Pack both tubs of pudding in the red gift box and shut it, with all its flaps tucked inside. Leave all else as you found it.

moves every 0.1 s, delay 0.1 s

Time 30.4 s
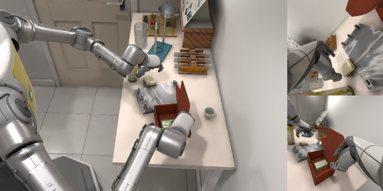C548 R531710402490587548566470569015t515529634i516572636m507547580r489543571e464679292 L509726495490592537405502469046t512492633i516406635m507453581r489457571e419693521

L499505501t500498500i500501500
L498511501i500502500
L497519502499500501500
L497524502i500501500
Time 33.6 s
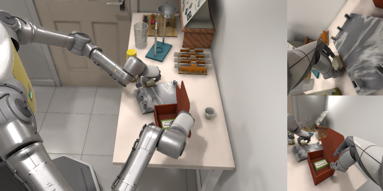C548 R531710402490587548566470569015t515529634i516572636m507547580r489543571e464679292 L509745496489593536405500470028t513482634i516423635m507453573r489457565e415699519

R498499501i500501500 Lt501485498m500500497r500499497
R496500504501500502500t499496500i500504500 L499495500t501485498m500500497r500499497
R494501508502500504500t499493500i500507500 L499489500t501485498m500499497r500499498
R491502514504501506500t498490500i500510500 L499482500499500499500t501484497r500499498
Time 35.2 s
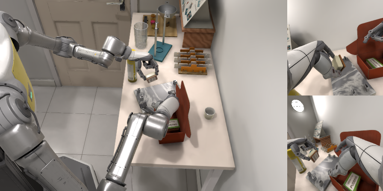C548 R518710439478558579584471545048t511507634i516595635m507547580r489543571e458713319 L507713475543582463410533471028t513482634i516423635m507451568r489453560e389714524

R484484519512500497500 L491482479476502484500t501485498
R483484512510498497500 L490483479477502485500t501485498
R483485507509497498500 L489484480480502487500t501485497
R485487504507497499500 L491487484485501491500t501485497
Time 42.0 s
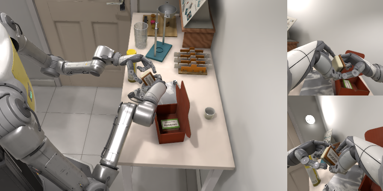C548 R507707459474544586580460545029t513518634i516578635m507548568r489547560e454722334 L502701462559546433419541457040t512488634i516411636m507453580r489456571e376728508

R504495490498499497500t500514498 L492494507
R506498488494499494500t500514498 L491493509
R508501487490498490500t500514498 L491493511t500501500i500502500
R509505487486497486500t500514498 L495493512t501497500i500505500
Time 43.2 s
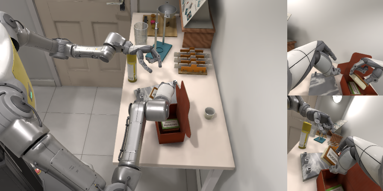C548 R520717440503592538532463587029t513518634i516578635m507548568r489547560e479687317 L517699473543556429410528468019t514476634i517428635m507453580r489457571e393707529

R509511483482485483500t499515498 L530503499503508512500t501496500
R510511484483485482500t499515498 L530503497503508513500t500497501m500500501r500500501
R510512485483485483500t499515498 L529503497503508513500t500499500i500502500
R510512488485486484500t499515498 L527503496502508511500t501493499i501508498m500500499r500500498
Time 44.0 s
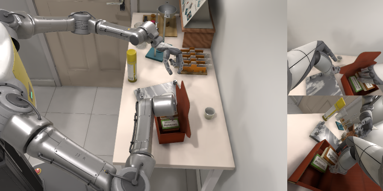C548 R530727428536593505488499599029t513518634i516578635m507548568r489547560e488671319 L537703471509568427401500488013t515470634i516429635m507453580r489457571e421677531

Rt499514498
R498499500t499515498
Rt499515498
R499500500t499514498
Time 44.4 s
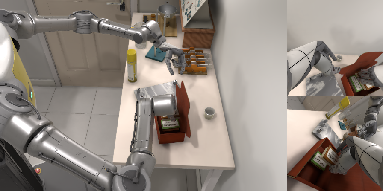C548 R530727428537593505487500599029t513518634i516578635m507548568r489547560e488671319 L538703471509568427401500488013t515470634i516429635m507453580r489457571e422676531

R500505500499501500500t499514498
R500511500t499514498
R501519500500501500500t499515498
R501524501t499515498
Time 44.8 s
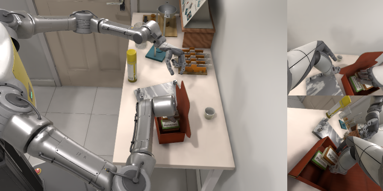C548 R531732428537593504488500599029t513518634i516578635m507548568r489547560e487674320 L538703471509568427401500488013t515470634i516429635m507453580r489457571e422676531

R501523500t499514498
R500518500t499514498
R499512500t499514498
R498507500t499515498
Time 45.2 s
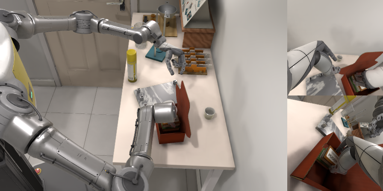C548 R532740428537593504489500599029t513518634i516578635m507548568r489547560e486679321 L538703471509568427401500488013t515470634i516429635m507453580r489457571e422676531

R498502499t499515498
R499500498t499511499i502489498
R499499498t500504500i501496500
Rt500499500i499500500
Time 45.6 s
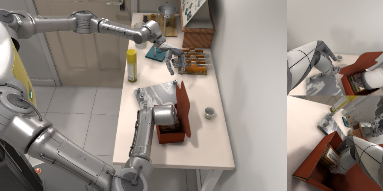C548 R532742428537593504489500599030t513518634i517578636m507548568r489547560e485679321 L538703471509568427401500488013t515470634i516429635m507453580r489457571e422676531

Ri499500500
Rt500499500i500500499
Ri500501500
Rt499498500i500503500
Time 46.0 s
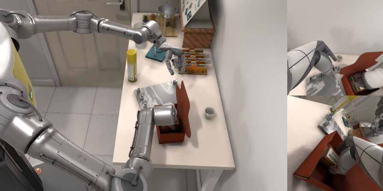C548 R532742428537593504489500599033t513515634i516580635m507548568r489547560e485679321 L538703471509568427401500488013t515470634i516429635m507453580r489457571e422676531

Rt499494500i500509500m500499504r500499503
Rm500499507r500499506
Rt500497500m500498508r500499506
Rt500501500m500500507r500499506
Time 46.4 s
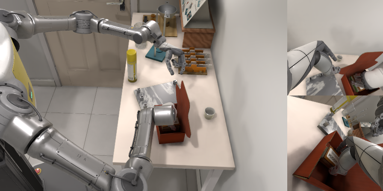C548 R532742428537593504489500599042t512510634i516588635m507547573r489546565e485679321 L538703471509568427401500488013t515470634i516429635m507453580r489457571e422676531

Rt501503500m500500505r500498505
hold
Rm500500502r500499502
hold
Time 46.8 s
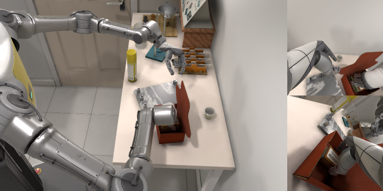C548 R532742428537593504489500599039t512513634i516589635m507547580r489543571e485679321 L538703471509568427401500488013t515470634i516429635m507453580r489457571e422676531

R499498500
R499495500
R498490500500501500500
R497484499501502501500
R496479498503504503500
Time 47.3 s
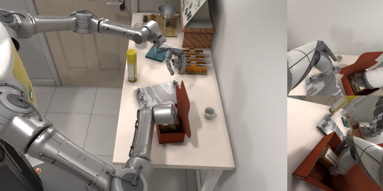C548 R532738427537593504490499600039t512513634i516589635m507547580r489543571e485678320 L538703471509568427401500488013t515470634i516429635m507453580r489457571e422676531

R495476496507508505500
R494477494510513508500t500499500i500498500
R494481490513517511500t500502500i500495500
R493485487514519514500t501506500i500492500
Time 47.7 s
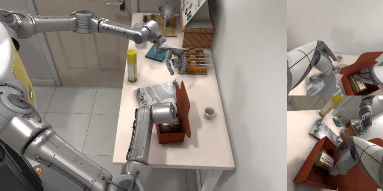C548 R529728424525596513512483598037t512514634i516586635m507547580r489543571e482679313 L538703471509568427401500488013t515470634i516429635m507453580r489457571e422676531

R493487484514519517500t502509500i500490500
R494487482513518518500t501508500i500489500
R496487479512518519500t501508500i500495500
R498487477510517521500t501508500i500495500
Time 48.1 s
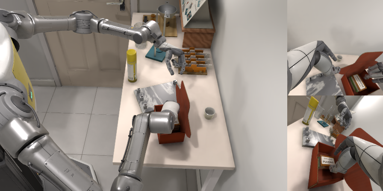C548 R526723416504596527544474586021t514524634i516576636m507547580r489543571e474681304 L538703471509568427401500488013t515470634i516429635m507453580r489457571e422676531

R500484475509516522500t500500499i500496499
R502481473508516522500t500504499i501490498m500500498r500500499
R506477470508517522500t500501500i500498500m500501500r500500501
R510473468508518521500t500503501m500500501
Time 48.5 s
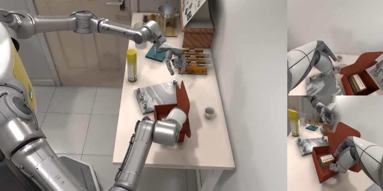C548 R527716407484590540568481571015t515527634i517569634m507547579r489543571e469674294 L538703471509568427401500488013t515470634i516429635m507453580r489457571e422676531

R515472467507520518500t499499501r500500501
R519474468506522516500t500505499i500495499m500500499r500500499
R523479471507524513500t500502500i499500500m499500500r500500499
R526486475508525510500
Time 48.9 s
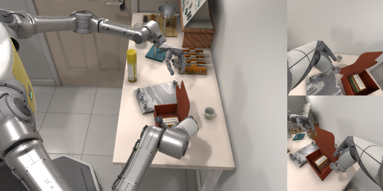C548 R537704392480579558592495539012t515530634i516569635m507547580r489543571e464667287 L538703471509568427401500488013t515470634i516429635m507453580r489457571e422676531

R526493480508523508500m500500501
R524498485509520506500r500500501
R517500490508515504500i500501500
R510501494506509502500
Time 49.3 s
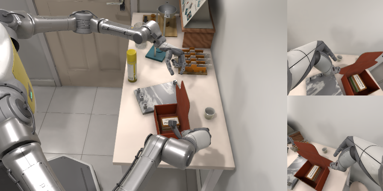C548 R546703387489570570599500515014t515529635i516571635m507547580r489543572e461672286 L538703471509568427401500488013t515470634i516429635m507453580r489457571e422676531

R504501497503504501500
hold
hold
hold
hold
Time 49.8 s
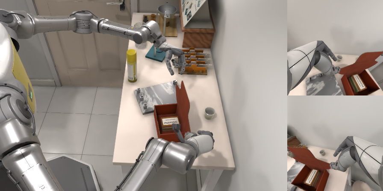C548 R547703386491568572599501512014t515529635i516571635m507547580r489543572e460674286 L538703471509568427401500488013t515470634i516429635m507453580r489457571e422676531

R498498501
R498498503
hold
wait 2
R497501504t501505500i500497500 L498501497t500497500i500503500
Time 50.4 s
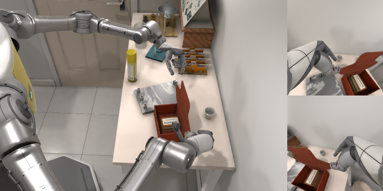C548 R547703386491568572599501512014t515529635i516571635m507547580r489543572e460674286 L538703471509568427401500488013t515470634i516429635m507453580r489457571e422676531

R497505508i500496500 L498505493t501495500i500504500
R497510514t500502500i500498500 L499510488t500499500i500501500
R496513517t500505499i500495499m500500499r500500499 L500513484t500495499i500504499m500500499r500500499
R496514518500501499500t500501500i500499500m499500500 L500514483t500500501i500501500m499500500r499500500
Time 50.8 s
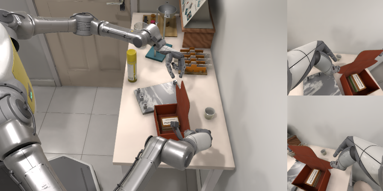C548 R546708392491568572599500512006t516535634i517567635m507547580r489543571e461680289 L538708465509568427401500488006t516466634i517433635m507453580r489457571e423679528

R496513517t500503499i500497499 L499513484t500499500i500501500m499500500r499500500
R496512516t500508498i501493498m500500498r500500498 L499512485t500494499i501506499m500500499r500500499
R496510514t500499500i500500501m501500500r500500501 L499510487t500499500i500499500m500500501r501500500
R497508510m500500501r500500501 L500507491t500495499i500504499m500500499r501500499
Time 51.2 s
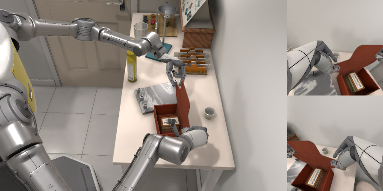C548 R546713399492568572599500511002t517538633i517564635m507547579r489543571e462687295 L538714459509568427401500488002t516463634i517435635m506453580r489457571e424683524

R498504507i499504501 L500504494t499503501i499497501m500500501r500500501
R498501504 L499501497
hold
hold
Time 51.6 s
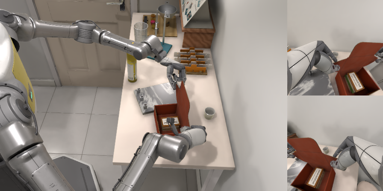C548 R545715400492568572599500511006t516535634i517566635m506547581r489543571e462689296 L539714458509568427401500488005t516465635i517433636m507453580r489457571e425684522

Rt500501500i500499500 Lt500497500i500502500
Rt501505500i501496500 Lt501494500i501505500
Lt501494500i501505500
Ri500496500 Lt501494500i501505500
Rt501504500i500496500 Lt501495500i500505500
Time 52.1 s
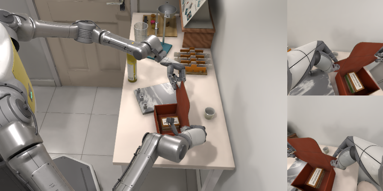C548 R545715400492568573599500511000t517539634i518563635m506547580r489543571e462689296 L539714458509568427401500488000t517460635i517438636m507453580r489457571e425684522

Ri500496500 Lt501495500i500505500
Rt500503500i500496500 Li501505500
Rt501503500i501495500 Lt500495498i501505498m500500499r500500499
Rt500503500i500499500 Lt501490496i502510496m500500497r500500497
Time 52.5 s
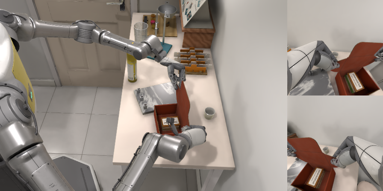C548 R545714400492568573599500511000t517542634i518558636m506547580r489543571e462689296 L539714458509568427401500488000t517457635i518442636m507453580r489457571e425684523

Rt500501499i500498499 Lt501485494i502513494m500500496
Rt500507497i501493497m500500498r500500498 Lt501486494r500500497
Rt501511496i502487495m500500496r500500497 Lt501486495i502514495m500500497r500500497
Rt501513495i502486494r500500497 Lt501486495m500500497r500500497
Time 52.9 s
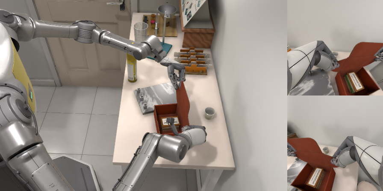C548 R545715400492568573599500511000t517543634i518557635m506547579r489543570e462689296 L539715458509568427401500488000t518455634i518442635m507453576r489456568e425684522

R497499501500503500500t501513496i502487495m500500497r500500497 L496499500500497500500t501486495m500500497r500500497
R494499501500507500500t501513495m501500497r500500497 L494499500500492500500t501486495m500500497r500499497e494509500
R491499501500512500500t501513495m501500497r500500497 L491499499500487500500t501485495m500500497r500499497
R489499501500516500500t501512496m500500497r500500497 L489499497500484500500t501485495m500500497r500499497
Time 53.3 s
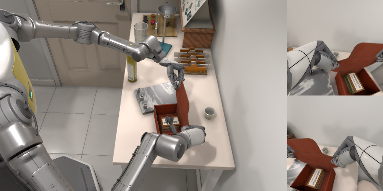C548 R544715400499568573600500501000t518544634i518557635m507547574r489543566e459695298 L537715458516569429403500477000t518455634i518443636m507453572r489456563e421689523

R489499502500518500500t501512496m500500497r500501497 L489500496499482500500t501485494m500500497
R489499503500519500500t501512496m500500497r500501497 L490500494499482500500t501486494m500499497r500499498
R489499505501519500500t501512496m500500497r500501497 L490500493500482499500t501486495
R488499506501518499500t501512496m500500497r500501498 L490499492500482499500t501486495i503514494m500499498r500498499
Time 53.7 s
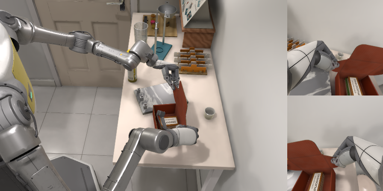C548 R541715400519568571597500474000t518544634i518557635m507547571r489545562e452709307 L534715457535568436412500453000t518455634i518442636m507452568r489455561e416702515

R488499508500518499500t501511496i503486495m500501497e494525531 L490499490500482500500t501487495
R488499510500518500500t501511496r500502499e498522533 L491499488499482500500t501487495
R489499512500518500500t501511496m500501499e499520537 L492500487499482500500t501487495
R489499513500518500500t500511496e500518539 L492500486500482500500t501488496e504512469
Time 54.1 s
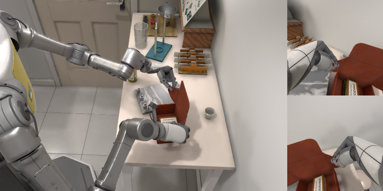C548 R538714402535568564588500452000t518545634i519558636m507548568r489546560e449719319 L531714454549568445426500433000t518454634i519441636m507452567r489453560e414712503

R489499515500517500500t501511496i501485494 L493500484500483500500t501488496e508505475
R490500516500516500500t501511496 L494500484500484500500t501487496e512499481
R491500515500514500500 L495501484500486500500t501487495e514494486
R491501514500511500500 L495502485500489500500e513493490
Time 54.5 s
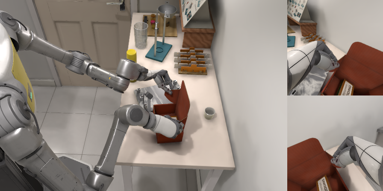C548 R534714406552568553571500430000t517544634i518558636m507548568r489547560e449725334 L529714449562568461447500415000t518455635i519440636m507452567r489453560e417712495

R490504512500507500500 L493504487500494500500e507497493
R488507509 L490506489500498501500
R487510506499498501500 L488510491500502501500
R486513504500495501500 L487513493500505501500
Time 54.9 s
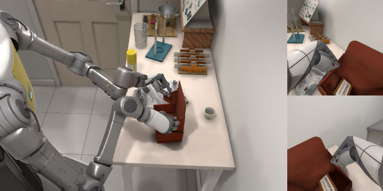C548 R530716408556568548566499425000t517542634i517560636m507548568r489547560e446727339 L526716446565568466453501412000t517456635i518439636m507452567r489453560e417713493

R487516503500493501500 L487516494500508501500
R488519503500491501500t502515495 L488518495500509501500
R490520502500490502500 L491520496499510502500
R491519502500490501500 L492519496499510501500
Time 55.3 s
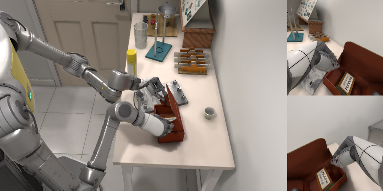C548 R526721408552567552572499430000t517540635i517560636m507548568r489547560e440729332 L521721446563567461447501415000t517458635i519439636m507452567r489453560e411717497

R492519502500490501500e492497479 L493518496500510501500e487506508
R494518502500491501500e495496480 L494517496500510501500t503482494
R496515502500491502500 L496515497499509502500
R498512503500492502500 L498512497499508502500
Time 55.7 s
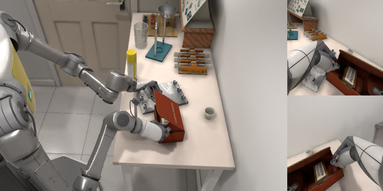C548 R523728408545568558579499439000t516538636i517560636m507548568r489547560e437728325 L518729445558567454437501422000t517460636i518438636m507452567r489453560e406719501

R498509503500493501500 L499509497500507501500
R498508503500494501500 L499507497500506501500
hold
hold
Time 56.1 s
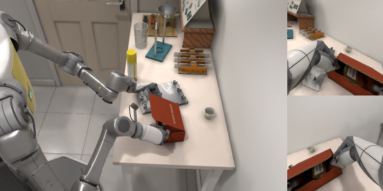C548 R522731407543568560582499443000t516538636i517560636m507548568r489547560e435727322 L518731445555568451433501426000t517461636i518438636m507452567r489453560e405719503

Rt503519493i503484494
hold
R499502504 Lt505480493
hold
Rt503515496i502488496 Lt504485495i501514495
R499502504500498502500t501505499i501496499 L500502496t501495499i500505499
R499502505500500502500t500499500i500501500 Lt500501500i501500500
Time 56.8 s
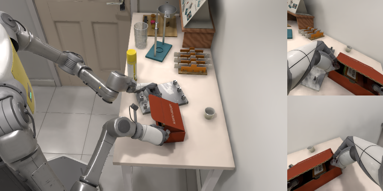C548 R522731408542568560582500443002t516536636i517560636m507548568r489547560e436727322 L518731445555568451433501426001t516462636i517438637m507452567r489453560e405719503

R499501505500502501500 L500501498500500502500i501499500
R499500505500503501500i500501500 L500501498500499502500t500501500i501499500
R499499504500505501500t500500499i500501500 L501500498500498501500
R499497504500507501500t500498499i500502499 L501499499500498501500t500503499i500498499
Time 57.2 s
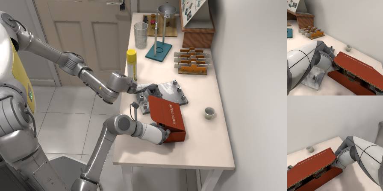C548 R522731409545568558579501438004t516535636i517563637m507548568r489547560e435729327 L518731444555568452434500424003t516463636i518435637m507452567r489453560e406719501

R499493503500507501500t499495499i499506499m500499503r500499503 L500498500500497501500t499506499i499495499m500501503r500501503
R498490501499507500500t499494499i499509498m500497505r500499505 L500497500500496500500t499509498i498491498m500501508r500503506
R494487499499506499500t499493499i499512498m500499508r500499506e504501510 L500496499500495500500t499506499i498491498m500500506r500503507
R489486497499505498500t499492500i500514498m500500505r500499506e501501505 L500494500500495500500t500502499i499493498m500500503r500502507
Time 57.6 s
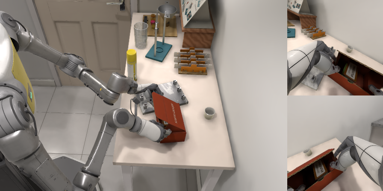C548 R522727409550568553572500431014t515529634i516573635m507546573r489546565e436731332 L519730444557569455439499421014t515471634i516427635m507453574r489456566e407719498

R485487492498504494500t498491500i500513499m500500503r500499505e494501498 L499492500500495500500t500499500i499496499m500502504
R483491487496504489500t498490500i500509501m499500504r500498504e487502489 L496490500500496500500i499499500m500502505r500500503
R487495479493504483500t498490500i500506502e483499479 L492488501501497500500i500504501
R494500474492504481500t498489500i500506502m500501503e483496471 L488487501i500505501r500500501
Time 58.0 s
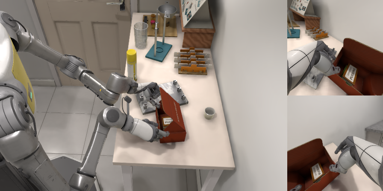C548 R517723401566561543565482426035t513516634i516587635m506547579r489543571e431731328 L517726445560569459444500417013t515470634i516425635m507455578r489456571e408719496

R508505470493502485500t499493500i500505501r500500501e492490467 L485486502503500498500i501505501m500499501
R522509471496498493500i500503500e503485467 L483486503507502497500m500499501
R535510478500494505500e517482473 L482485501511504496500m500499501
R541510487504491516500e528479481 L483484498513506494500m500499501
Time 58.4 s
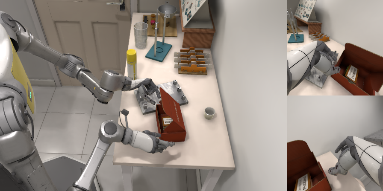C548 R528727390566561545568478430042t512511634i516591636m507547580r489543571e432725315 L510720445562570465441512420012t515470634i517429635m507454579r489457571e406719500

R539508496506490522500e535477487 L485484494515507493500m500499501
R533506502508489524500e538475490 L486483489516508493500
R527503504509489525500 L488482485516509493500
R523501505510489526500 L490481481516509493500e513488507
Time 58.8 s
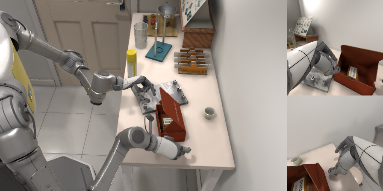C548 R541731391534571561580512441042t512511634i516591636m507547580r489543571e446715310 L505713440566571474435536433012t515470634i517429635m507453580r489457571e407716504

R519499506511489526500 L491481480516508493500
R516498507511490526500 L493482479516508493500
R513498508512492526500 L495482478517508493500
R512497508513493526500 L496482478517507493500
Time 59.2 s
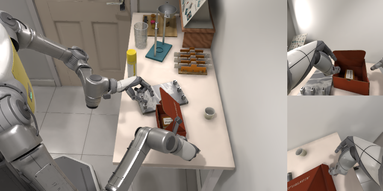C548 R546731395499565576574551457042t512511634i516591636m507547580r489543571e460705309 L503705431571569485433558453012t515470634i517429635m507453580r489457571e414711504

R510496509513494525500 L499483477517506494500e523483494
R508496509514495525500 L503483476518506494500e526480492
R505496510515496525500 L507484477518506494500e526479490
R503496511515498524500 L510485477517505495500e525480488
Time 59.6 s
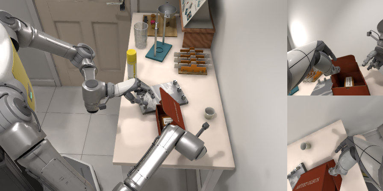C548 R549730398476545586555579474042t512511634i516591636m507547580r489543571e470699315 L505699423576565495436572473012t515470634i517429635m507453580r489457571e424704500

R502496511513499522500 L511486479516504495500e524480487
R500497510512499520500 L510487480515504495500e521481488
R499496508509499515500 L508490486511503497500e515485491
R499497506506500509500 L505494491507502498500
